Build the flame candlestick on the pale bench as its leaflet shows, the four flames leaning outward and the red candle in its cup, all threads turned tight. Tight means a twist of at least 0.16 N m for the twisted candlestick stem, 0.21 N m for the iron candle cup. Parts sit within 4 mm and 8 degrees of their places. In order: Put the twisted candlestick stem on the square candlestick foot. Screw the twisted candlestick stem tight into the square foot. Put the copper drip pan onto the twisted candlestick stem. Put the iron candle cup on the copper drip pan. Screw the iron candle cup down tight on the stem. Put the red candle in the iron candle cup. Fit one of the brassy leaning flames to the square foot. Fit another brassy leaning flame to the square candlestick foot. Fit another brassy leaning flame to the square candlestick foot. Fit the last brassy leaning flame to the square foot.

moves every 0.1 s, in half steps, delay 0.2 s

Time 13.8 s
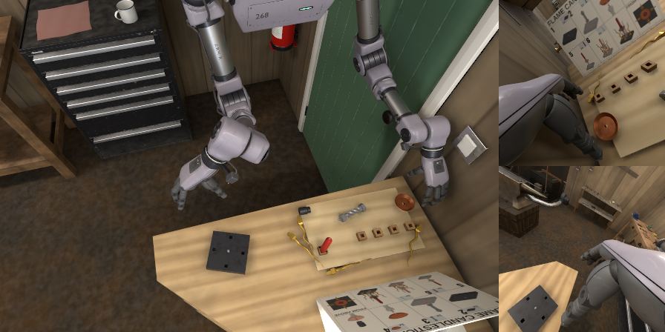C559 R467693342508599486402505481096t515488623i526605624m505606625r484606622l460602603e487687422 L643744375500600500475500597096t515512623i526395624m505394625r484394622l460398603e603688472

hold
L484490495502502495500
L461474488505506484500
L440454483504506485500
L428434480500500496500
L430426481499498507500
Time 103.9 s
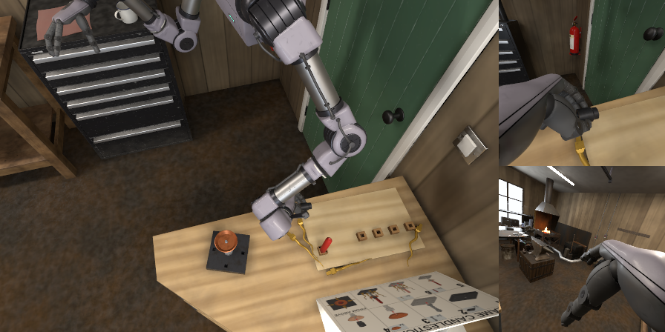C559 R372655444502583444431460440096t515488623i526605624m505606625r484606622l460602603e438686504 L545757365562578508521494402021t515470623i522435625m505434625r488457556l472460551e565669376

L484474486463482489500
L482478482462484490500
L480480479461484493500
L479480477461484497500
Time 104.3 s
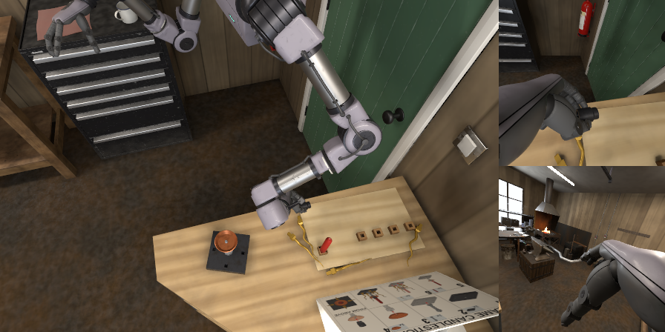C559 R372655444502583444431460440096t515488623i526605624m505606625r484606622l460602603e438686504 L542751362569573495530466411021t515470623i522435625m505434625r488457556l472460551e570663374

L476476470458486501500
L472474467458488501500
L470474466459488503500
L467476465460486504500
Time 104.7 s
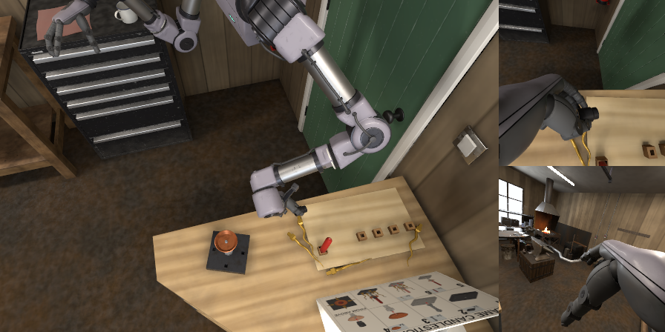C559 R372655444502583444431460440096t515488623i526605624m505606625r484606622l460602603e438686504 L537746355571568481539441429021t515470623i522435625m505434625r488457556l472460551e574658372

L466476463461484506500
L462476465460484509500
L461476466461484511500
L459478467462484513500
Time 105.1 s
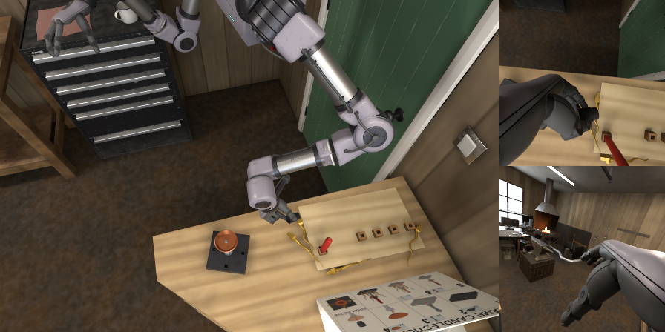C559 R372655444502583444431460440096t515488623i526605624m505606625r484606622l460602603e438686504 L530740347570564470549425455021t515470623i522435625m505434625r488457556l472460551e574657372

L457478468463484516500
L454478471462484519500
L451478473465486520500
L447478475467486523500
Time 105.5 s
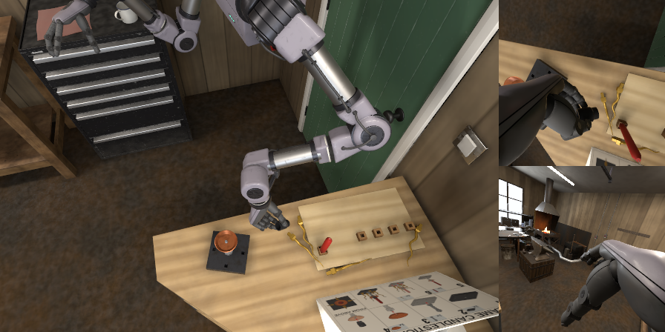C559 R372655444502583444431460440096t515488623i526605624m505606625r484606622l460602603e438686504 L520735339568562461562423484021t515470623i522435625m505434625r488457556l472460551e574661376

L447478479468486525500
L446478482469486527500
L444478486471486530500
L444478486473486531500
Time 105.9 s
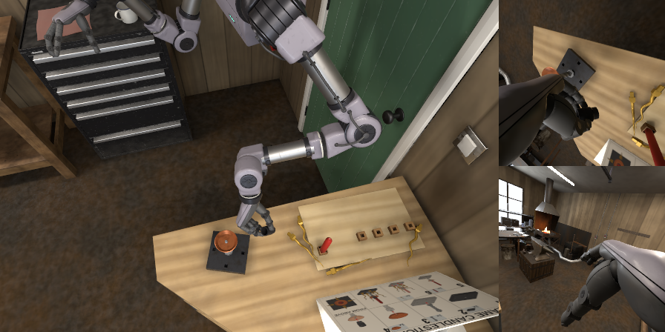C559 R372655444502583444431460440096t515488623i526605624m505606625r484606622l460602603e438686504 L508731334561564453576435509021t515470623i522435625m505434625r488457556l472460551e570668384

L441482489473490531500
L442484491471492532500
L444488495472492534500
L451492496475492535500
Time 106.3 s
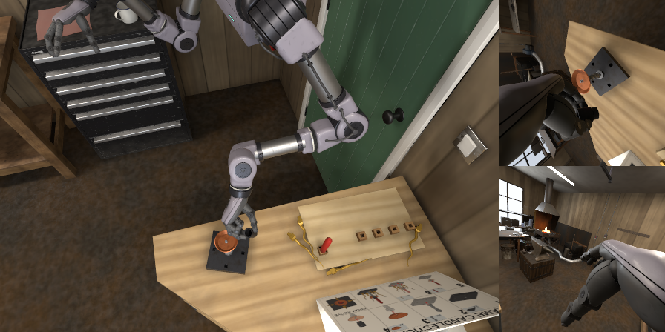C559 R372655444501583444431460440096t515488623i526605624m505606625r484606622l460602603e438686504 L495726331549567445587459528021t515470623i522435625m505434625r488457556l472460551e565675394

L454496498475492535500
L458502501474492533500
L463510503479496529500
L470520504482502522500
